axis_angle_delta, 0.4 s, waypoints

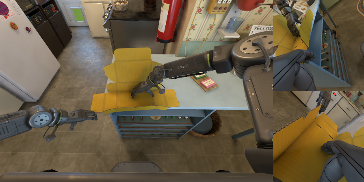R 504 -36 815, 1 -10 -100, 0 100 -10, 81, tips 13 -20 98, 18 99 98, 4 100 100, -11 100 96, -24 97 79. L 346 269 794, 0 0 -100, -48 88 0, 81, tips 13 22 97, 18 -100 98, 3 -101 99, -10 -101 96, -24 -97 79. Base. Head 0 52. Camera 145 2 1344, 60 0 -80, 0 -100 0

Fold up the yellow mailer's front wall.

right position: 0.0 -0.2 -0.5; rotation: -0.98 0.15 -0.13 1.6; thumb: 0.0 -0.1 -0.1; index: 0.0 0.0 0.0; middle: -0.2 -0.3 0.2; ring: 0.0 0.0 0.0; little: 0.0 -0.1 0.1
left position: 2.4 1.0 -0.1; rotation: 0.02 0.03 -1.00 4.2; thumb: 0.0 0.1 0.0; index: -0.1 0.0 0.0; middle: 0.0 0.0 0.0; ring: 0.0 0.0 0.0; little: 0.0 -0.2 -0.1
base: 0.0 0.0 0.0
